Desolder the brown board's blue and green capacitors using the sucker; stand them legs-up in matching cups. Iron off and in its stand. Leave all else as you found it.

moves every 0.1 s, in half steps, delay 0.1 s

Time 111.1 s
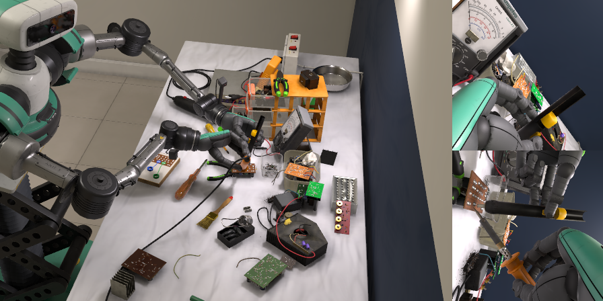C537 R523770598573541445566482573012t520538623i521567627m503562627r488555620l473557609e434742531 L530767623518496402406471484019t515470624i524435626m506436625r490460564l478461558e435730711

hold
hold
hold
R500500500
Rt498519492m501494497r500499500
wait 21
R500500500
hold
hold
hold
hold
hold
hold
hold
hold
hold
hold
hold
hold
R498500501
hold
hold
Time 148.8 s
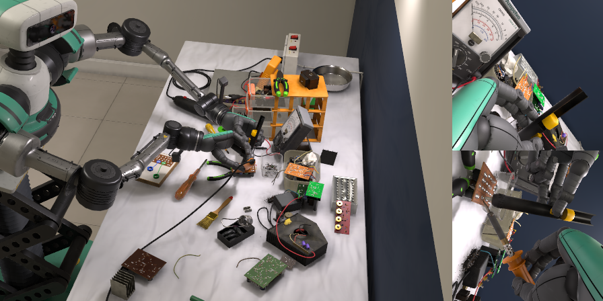C537 R525770598572536441566489574012t521539622i521569627m503563627r487553621l473557609e437738533 L530768625517497402406470485019t514471624i524437626m506437626r491459564l478461558e435730711

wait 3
Lt502495499i499503499m500504498r499500499l501500499
Lt502494499r499499498l501499498
Lm500504498r500500497
Lm500503499r500499497l500499498
Rm501496499r500498499 Lt500495499i500503499
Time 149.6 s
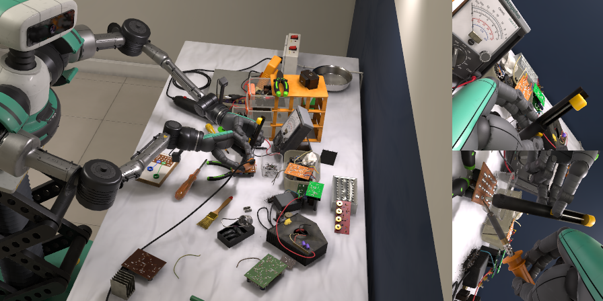C537 R525770598572536441566489574012t521539622i521569627m503563627r487553621l473557609e437738533 L530768624517497402406470485017t516470624i523437625m506439625r490459562l479460556e435731711

hold
hold
hold
R491478478
R482456458502498499500e490474447
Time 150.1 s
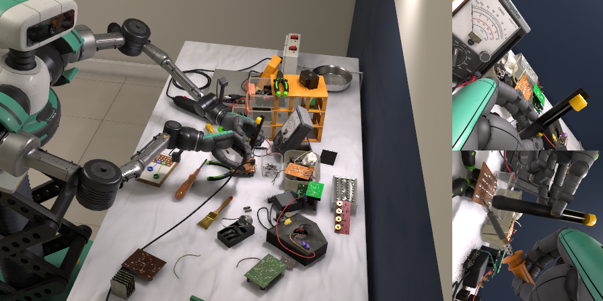C537 R525770598572536441566490575012t521539622i521569627m504563627r487552620l473557609e436737532 L530768624517497402406470485016t515470624i524438625m506439625r490458560l478460555e435731711

R475444452512492501500
R469448464523486502500
R470458479530484503500
R473470491533482504500
R476476496535480503500
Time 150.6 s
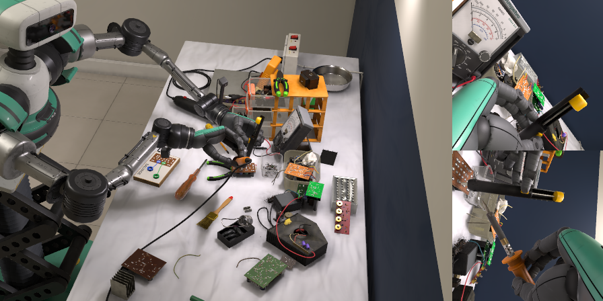C537 R519759590576545453559480578012t521539622i521569627m504564627r487553621l473557609e431733517 L530768624517497402406470485016t515470624i524438625m506439625r490458560l478460555e435730711

R476478496535480503500 L500496500
R476480496532480502500 L503474501499502498500
R477480498532480502500 L504454500499506498500
R475482499533480504500e466504461 L490462489501518493500
R477482498533480504500e465504464 L474482473503530488500t499495499i500502500r500500499l500500499
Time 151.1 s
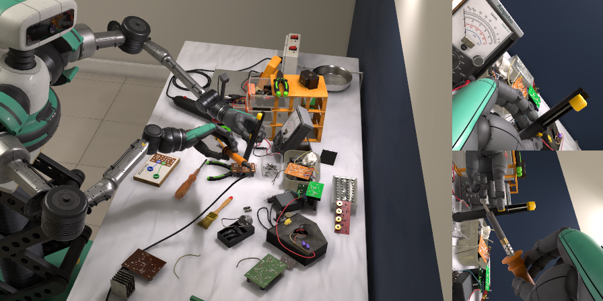C537 R513755590581557484546457578012t521539622i521569627m504564627r487553621l473557609e422735504 L531764625515496401405471486016t515470624i524438625m506439625r490458560l478460555e435727711

R479482497535480503500e463510469 L463498465503538488500
R479482497534480501500e463516474 L460500464503538488500
R476484496532480502500 L460502464503538488500
R477484498532480502500 L460502464502538486500
R479482497533480504500 L462500463502538486500
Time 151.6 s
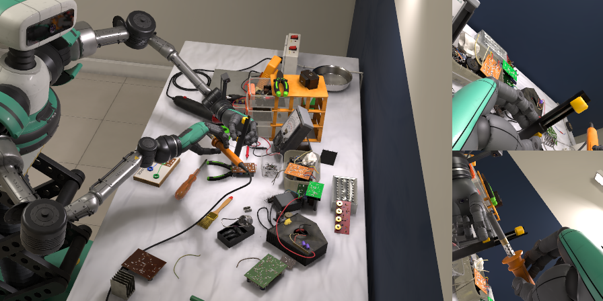C537 R506750591579560516534436569012t521539622i521569627m504564627r487553621l473557609e412738496 L521762616485498401403482515016t514469624i524438625m506439625r490459559l478460554e441722706

R479484497533480504500 L461502461502536486500e526490463
R479484497535482503500 L461500461502536486500e526492461
R479486499534482501500 L459500462502536486500
R479486499532480502500 L459504462503538488500t501495499i500503499m500504499
R479486501532480502500 L462514463503534488500
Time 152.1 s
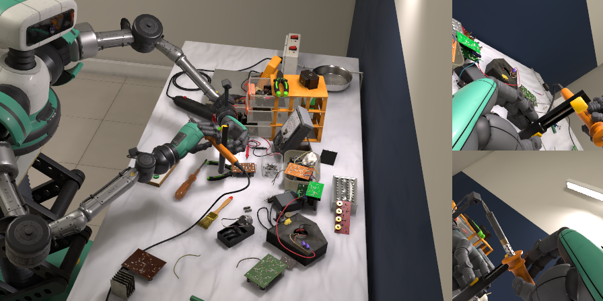C537 R500746592571552547526418551012t521539622i521569627m504564627r487553621l473557609e404748494 L510762607453504412412494546016t514469624i524438625m506439625r490459559l478460554e447720697

R482486504535480503500 L476530474502524490500
R490488511533480504500 L487544486500512496500
R508492530525486501500m500495498r501500500 L496540495
R524496546518490500500 L498524501
R536500552 L501510502
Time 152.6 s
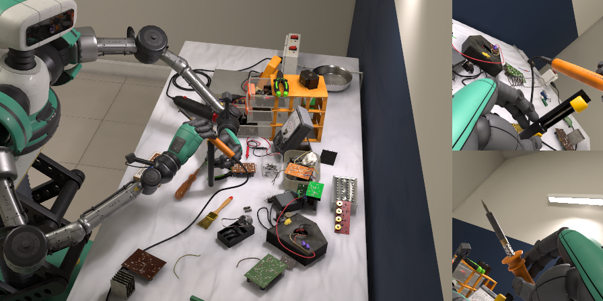C537 R497742595560537571522407530012t521539622i521569627m504564627r487553621l473557609e401758500 L503770601438508422421499562015t515469624i524439625m507440625r490459559l478460554e451725688

R536500547
R523500529
R508500512
hold
hold
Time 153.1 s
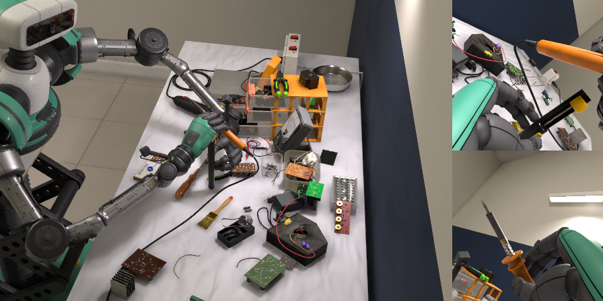C537 R504743605558535574521406527012t521539622i521569627m504563627r488553621l473557609e409761509 L504772601439508422421499562015t515469624i524439625m507440625r490459559l478460554e451726687

hold
hold
Lt502494499i499501500
R498508496
R497524493502500499500
R497538490
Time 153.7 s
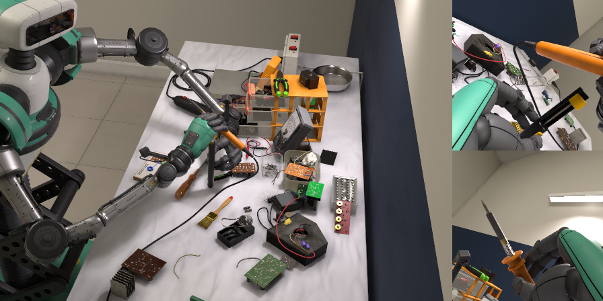C537 R504744604558534574521406527012t521539622i521569627m504563627r488553621l473557609e409761509 L503772601439508421421499562015t516469625i524438626m507440625r490459559l478460554e451726687

R498542496 Lt500495499i500503499
R499542498
R500544500
R500544500
R500542500
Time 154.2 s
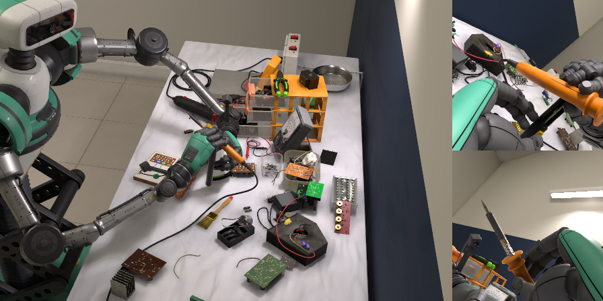C537 R504755603558534574521406526012t521539622i521569627m504563627r488553621l473557609e405767511 L504772601439508421421499561014t516469625i524438625m507440625r490459559l478460554e451726687

R500538500
R500530500
R498520501
Rt499519492 Lt499495498
hold
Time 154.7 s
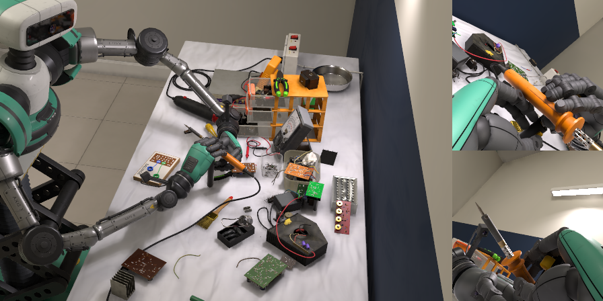C537 R503762603559533574520406526012t520540622i521569627m504565628r488556622l473557609e403770514 L504772601439508421421498561014t516469625i523439625m507440625r490459559l478460554e451727687

hold
hold
hold
R501496502
R499486503
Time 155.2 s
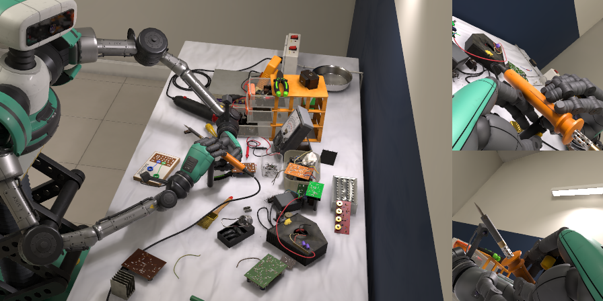C537 R503762603559533574521406526012t520540622i521569627m504565628r488556622l473557609e403770514 L504772601439508421421498561014t515469624i523439625m506441625r490459559l478460554e451727687

R498478501t501518492
R498476501
R498484501500498500500 L498500501t499496499m499501499
Lr500500501
Ll501500501
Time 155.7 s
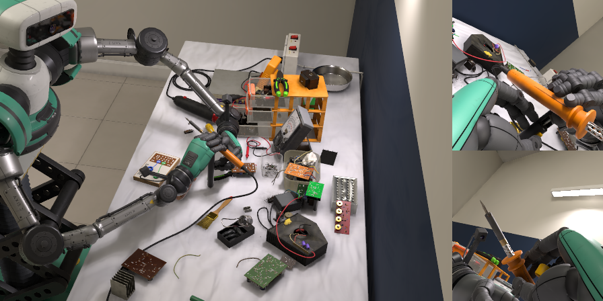C537 R503759604558534574521406527012t521539622i521569627m504564627r488554621l473557609e404768513 L503772601439508421421499562014t515469624i524439625m506440625r490459559l478460554e451726687

hold
hold
R496492502
R495488504
R492488506
R490492507
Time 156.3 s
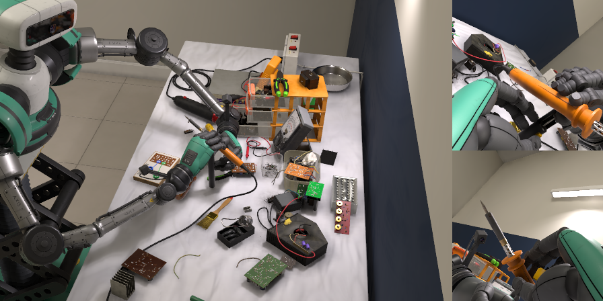C537 R503757604558534574521406527012t521539622i521569627m504564627r488554621l473557609e404768512 L503772601439508421421499562015t514469624i524439625m506439625r490459560l479460555e451726687

R490494507
R492492506
R492486506
R493482503
R495478503 Lt501496499m500503499
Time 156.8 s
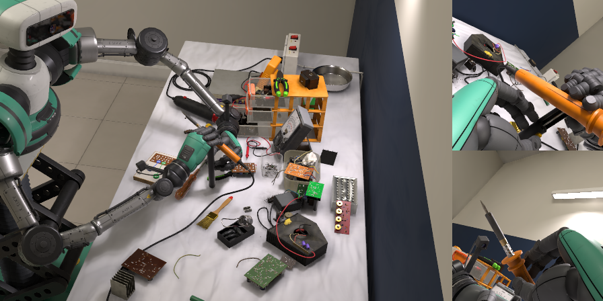C537 R501755606558534574521406527012t521539622i521569627m504564627r488554621l473557609e404768512 L503772601439508421421499562015t514469624i524439625m506439625r490459560l479460555e451726687

R496474502
R498472501
R500472500
R502474499
R503474496
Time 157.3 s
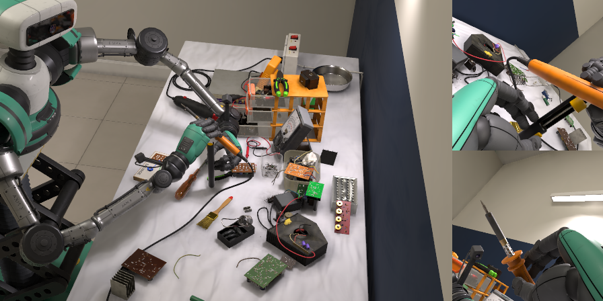C537 R500748606558534574521406527012t522539622i521569627m504564627r488554621l473557609e406765510 L503772601439508421421499562015t514469624i524439625m506440625r490459560l479460555e451726687

R505474496
R506476495
R503484496
hold
hold
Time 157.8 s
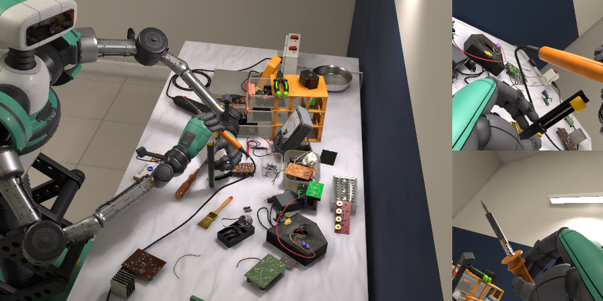C537 R501743605558534574521406527012t522539622i521569627m504563627r488553621l473557609e407762508 L503772601439508421421499562015t514469624i524439625m506440625r490459560l479460555e451726687

R500500500
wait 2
R503500501 L501500502498500501500
R504500500 L501502506495500503500
R506500499 L501502506493502503500
R506500499 L501502506492502502500
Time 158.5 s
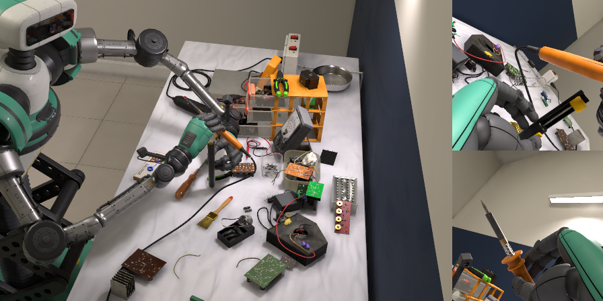C537 R502743605558534574521406527012t522539622i521569627m504563627r488553621l473557609e408762509 L504772602438506421421499562015t514469624i524439625m506440625r490459560l479460555e451727687

R509502500499502498500 L503502505492500502500
R509502500 L503502505493500503500
R506500499
R506500499
Rt499519491r499500500
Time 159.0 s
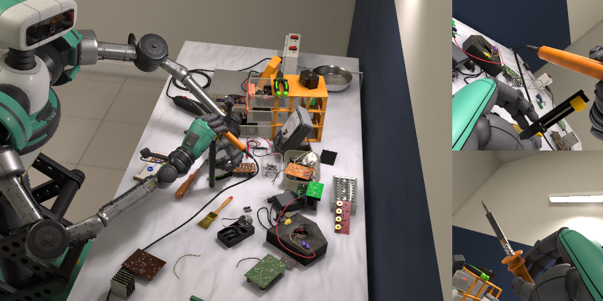C537 R504744605559534574521406527012t522539622i521569627m504563627r488553621l473557609e409762510 L504772603438500422422501562015t515469624i524439625m506440625r490459560l479460555e451731685

hold
hold
hold
L496500502500488500500
L495500504500476500500
L494498505500472500500t501495499m500502500
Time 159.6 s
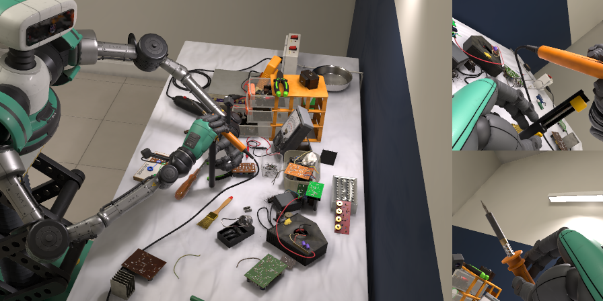C537 R505744605559534574521406527011t522540622i521569627m504563627r487553621l473557609e409762510 L504772603440500420420501560014t515469624i524439625m506440625r490459560l479460555e451730687

L495498504500472500500r500500499l500500499
L495500503499470498500
L495500503499472498500t500502501i500500501m501500501r500501506l500501505e475502541
L496500502500482500500t499499501i500503501m501503501
Lm500504500l500501505
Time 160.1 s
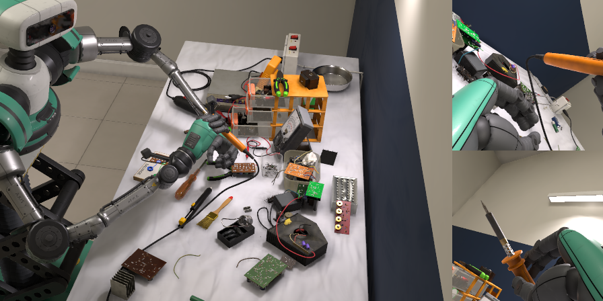C537 R505744605559534574521406527011t522540622i521569627m504563627r487553621l473557609e409762510 L504772604463500407407501537008t516465623i524441625m506442625r490459561l479460555e444730700

Lt500496501i500506500m500505500
Lt500496500i500506500m500505500
R497498499 Lt500499500i500503500m500499500
R476482487 L496484506t500507500i500491500m500490500
R448460465 L494466514t500514500i500486500m500484500
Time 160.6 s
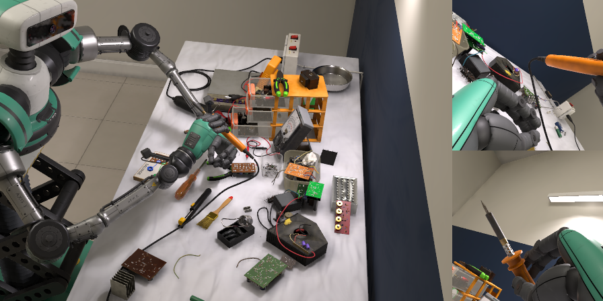C537 R504744605559534574521406527011t522540622i521569627m504563627r487553621l473557609e408762508 L504772604465500406406501535000t515462624i524447626m506446625r490460566l478461560e443729702

R429446450 L490452520t500515500i500482500m500483500
R426446443 L488450521
R433452435 L490452520m500495500
R445460422 L491454522t500502500
R453466412t498518492r501498499 L494466514
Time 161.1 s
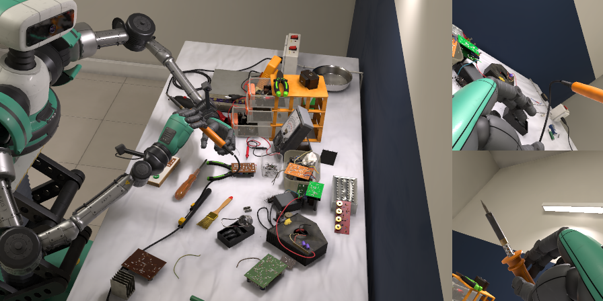C537 R489732592559534573521406527011t522540622i521569627m504563627r487553621l473557609e396756495 L502762608466501406406501534034t515478624i524428626m506428625r490460566l478461560e439724708

R458470405 L496484506
R462474403
R463474405
R466476416
R471480432
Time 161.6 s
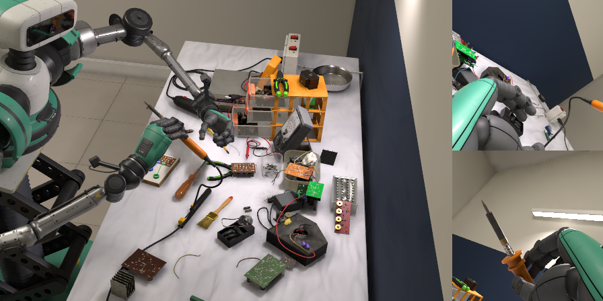C537 R478725568559534573521406527011t522539622i521569627m504563627r488553621l473557609e376742482 L501757610465500406406501535036t515478624i524428626m506428625r490460566l478461560e437721710

R478482440
R482486453
R490492474e481460493
Re496480497
hold
